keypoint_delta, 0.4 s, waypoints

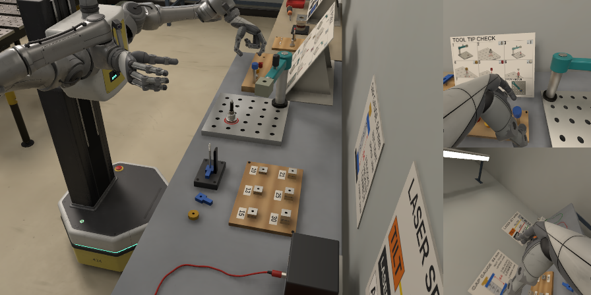R -133 433 919, 99 3 -11, -11 -8 -99, 104, tips 9 -10 133, 25 112 135, 7 113 135, -11 113 131. L 111 621 1434, 3 87 -49, -99 -5 -14, 37, tips 13 -14 127, 16 -87 128, 7 -47 80, -11 -43 71. Base. Camera 1621, 0 60 80, 100 0 0

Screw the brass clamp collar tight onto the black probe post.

R500500500500500501500500501 L510529595537503496524498514t500500500i500500500m500500500r500500500 B500500500
